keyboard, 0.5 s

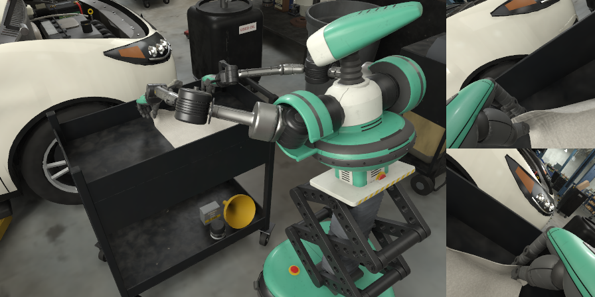R -107 812 1390, -26 95 17, -55 -29 79, 0, tips 15 44 125, 21 52 126, 3 51 126, -12 47 122, -28 49 109. L -318 815 1260, -4 99 14, 58 13 -80, 0, tips 13 -40 125, 21 -52 126, 4 -54 127, -13 -47 122, -28 -49 109. Camera 1630, -2 63 78, 100 3 0

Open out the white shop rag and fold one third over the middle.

R> d10 r11 s17 i4 e1 j1 L> d10 r13 s17 i3 e2
